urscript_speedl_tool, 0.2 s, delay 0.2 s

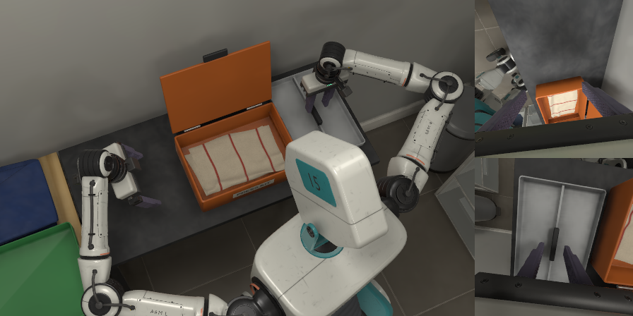R 301 1560 908, 0 100 0, -92 0 -40, 45. L -185 1436 601, 32 92 24, -39 -10 91, 128. Base. Camera 1636, 3 91 42, 100 -4 0

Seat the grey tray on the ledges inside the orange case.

speedl(in_tool([0.000, 0.000, 0.086, 0.00, 0.00, 0.00]), a=5) # right
rq_move(176) # right
speedl(in_tool([0.000, 0.000, 0.000, 0.00, 0.00, 0.00]), a=5) # left
rq_move(0) # left
set_base([0.000, 0.000, 0.00])
